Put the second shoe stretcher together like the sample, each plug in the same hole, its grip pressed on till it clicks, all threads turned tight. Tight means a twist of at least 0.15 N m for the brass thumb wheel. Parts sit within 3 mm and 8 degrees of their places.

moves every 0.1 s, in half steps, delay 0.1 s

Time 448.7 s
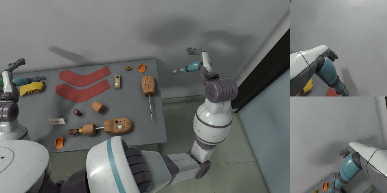C561 R532640374432548555559491581119t521486652i530630654m506630655e545717266 L334643377542538583574538445119t521513652i530370654m506370654e311717240

hold
B500499500
B498497501
B496494502
B494490504
B493487505
B491484506
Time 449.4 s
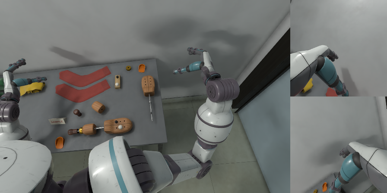C561 R533640374431548555558491581119t521486652i530630654m506630655e547717267 L335643376542538583575538445119t521513652i530370654m506370654e313717239

B489481507
B488478508
B486476509
B485473510
B483471511
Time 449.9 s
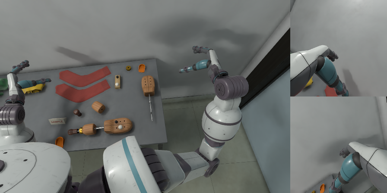C561 R541640376430548553556491582119t521486652i530630654m506630655e557717269 L343643372539538584576538447119t521513652i530370654m506370654e324717235

B482468512
B481466513
B480464513
B479463514
B478461514
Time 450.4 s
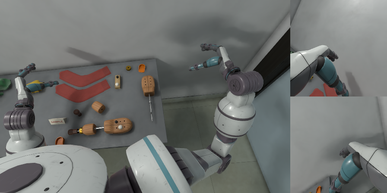C561 R552640379428548550552491585119t521486652i530630654m506630655e573717273 L354643367536538585578538451119t521513652i530370654m506370654e342717229

B478460515
B477459515
B477459515
B477458515
B477458516
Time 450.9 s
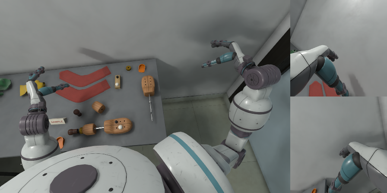C561 R567640383425548546548491587119t521486652i530630654m506630655e593717278 L370643361531538587581538455119t521513652i530370654m506370654e365717222

B476458516
B477458516
B477459515
B478460515
B478461514
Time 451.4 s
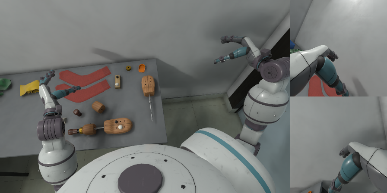C561 R583640389422548541542491590119t521486652i530630654m506630655e618717287 L388643355526538589584538460119t521513652i530370654m506370654e393717216

B479462514
B479464513
B481466513
B482468512
B483470511
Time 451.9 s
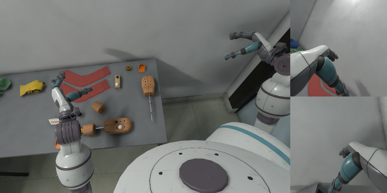C561 R595640394421548538538491592119t521486652i530630654m506630655e632717293 L401642351522538590585538464119t521513652i530370654m506370654e410717213

B484472510
B486475509
B487478509
B489481508
B491483506
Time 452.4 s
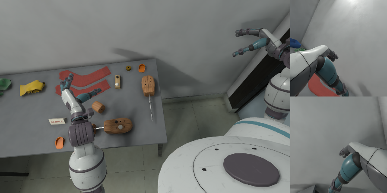C561 R604640399419548535535491593119t521486652i530630654m506630655e644717298 L412643349518538591586538467119t521513652i530370654m506370654e426717211

B493486504
B494490504
B496493503
B498496502
hold
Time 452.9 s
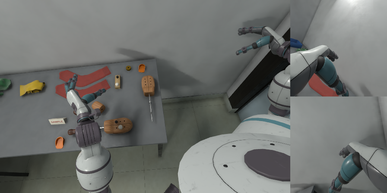C561 R608640401419548533533491594119t521486652i530630654m506630655e650717301 L417643348517538591587538468119t521513652i530370654m506370654e433717210

hold
hold
hold
hold
hold
hold
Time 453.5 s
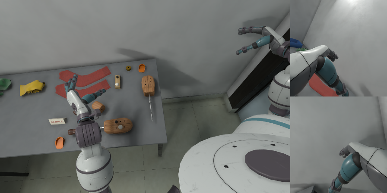C561 R608640401419548533533491594119t521486652i530630654m506630655e650717302 L417643348517538591587538468119t521513652i530370654m506370654e434717210

L500502500
R500502500e496498493 Le506496494
Re492494489 Le509490489
Re489492486 Le510486487
Re489492483 Le513488485
Re488490481 Le514486483
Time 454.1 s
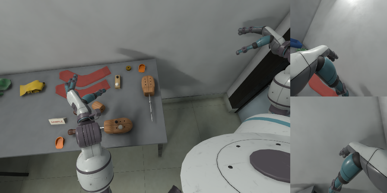C561 R608640401419548533533491594119t521486652i530630654m506630655e649716299 L417643348517538591587538468119t521513652i530370654m506370654e436714208

Re485488479 L500502500e516482482
Re483486477 Le517480480
Re481484474 L500502500e519478479
Re479482473 Le519474479
Re478480471 Le522472479
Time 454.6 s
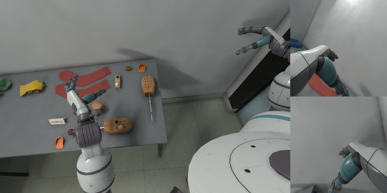C561 R608640401419548533533491594119t521486652i530630654m506630655e644712293 L417643348517538591587538468119t521513652i530370654m506370654e440709203

Re476480470 Le522472479
Re478478471 Le522472479
Re478478471 Le520470481
Re476476473 Le520470481
Re476476473 Le520470481
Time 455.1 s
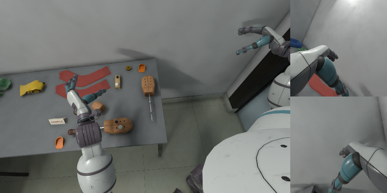C561 R608640401419548533533491594119t521486652i530630654m506630655e638707286 L417643348517538591587538468119t521513652i530370654m506370654e445701198

Re476476473 Le522468482
Re476474473 Le520468483
Re475472474 Le520466483
Re475470474 Le520466483
R499500501e475470474 L499500501e520464483
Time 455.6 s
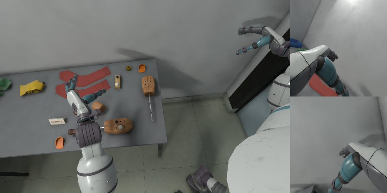C561 R608640401419548533533491594119t521486652i530630654m506630655e632700279 L417643348517538591587538468119t521513652i530370654m506370654e451693193

Re475468474 Le520462483
R500500500e474466476 Le520460483
Re474466476 L500500500e519460485
R500498500e478472480 Le516466488
Re483476486 L500500500e513474490
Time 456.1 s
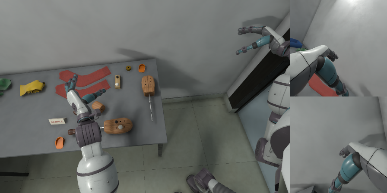C561 R608640401419548533533491594119t521486652i530630654m506630655e627693274 L417643348517538591587538468119t521513652i530370654m506370654e455685190

Re487482490 L500498500e510480493
Re490484493 Le506482494
hold
R500496500e496492496 L500496500e501490499
R500498500 Le501494499
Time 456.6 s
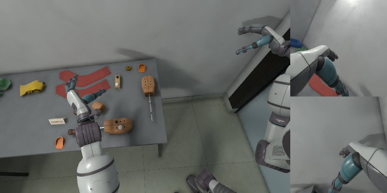C561 R608640401419548533533491594119t521486652i530630654m506630655e624688271 L417643348517538591587538468119t521513652i530370654m506370654e457679188

hold
hold
hold
hold
hold
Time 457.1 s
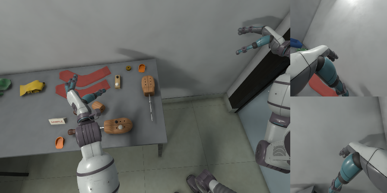C561 R608640401419548533533491594119t521486652i530630654m506630655e623688270 L417643348517538591587538468119t521514652i530370654m506370654e457679188

hold
Li502500500m501500500
Li503500500m502500500
Li503500500m503500500
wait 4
R484502498503494497500t500501500i500499500m500499500 L499486501499506501500t500499500i500504501m500501500
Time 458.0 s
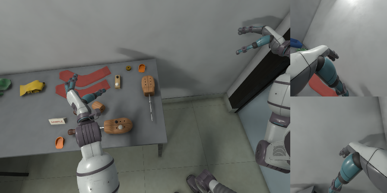C561 R608640401419548533533491594119t521486652i530630654m506630655e623688270 L417643348517538591587538468119t521514652i533371654m509370654e457679188

R466506497506486492500t500504501i500496501m500495500 L496472501494514506500t500496501i500508501m500505500
R443508496509478486500i500495501 L491456503491524508500t500492501i501510501m500508500
R428510495512472483500t500506501i500493501m500495500e540488498 L489448503489530511500t500490501i501510500m500510500
R418512493513470482500t500505501i500495500m500495500e562480495 L482442504487534513500t500489501i500510500m500511500
R420516492512468480500t500509502i500496501m500498500 L476446504486536511500t500490500i500504500m500511500e352344479
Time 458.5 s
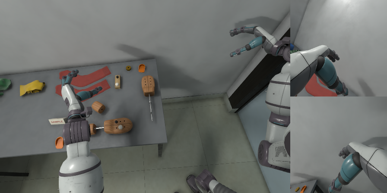C561 R595642400419555523516482597110t522492653i530622655m506625654e631686270 L416634349529545584578541452102t522504653i534384655m509379654e429657183

R424514493512470483500t500501500i500501500m500499500 L469458505486534511500t500496500i500504500m500505500e377350488
R427514493510470485500t500502500i500499500m500499500 L462472506487532510500t500496500m500504500e404364498
R428512495510472485500t500508501i500493500m500496500 L457492508487530510500t500496500e429388507
R431510495510474485500t500498499i500502499m500499500 L457504508489528511500t500501500i500499500m500501500e454422516
R432510493510474485500t500497499i500503499 L462520509489528511500t500499500i499500500m500501500e480466531
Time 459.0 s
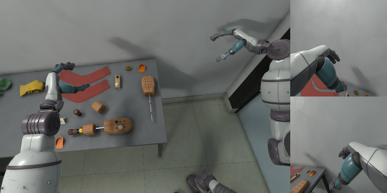C561 R576646397425565509487472595098t522500654i530617655m506621654e636683276 L408628350546558568557540428086t522495653i534389655m509388654e407628183

R427512493512470483500m500501500 L464532509489530511500i500500499e499502545
R421514493513468482500 L472542511489534511500i500501500
R417516494513468482500 L476548510487536513500
R415516493512468480500 L479552510487534513500
R417516492512468480500 L482554507487534513500
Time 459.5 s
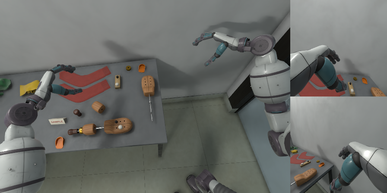C561 R558650394434575498460467586106t521495653i530621654m506621654e639680285 L402637351555568548532536413086t522495653i534389655m509389654e407629194

R417516492513468482500 L487558507486534514500
R417516492513468482500e489484563 L489556508486534514500
R415516490513468482500e482484568 L490556507486534514500
R415518490513468482500 L491556506486534514500
R415520490513468482500 L496558504486534514500
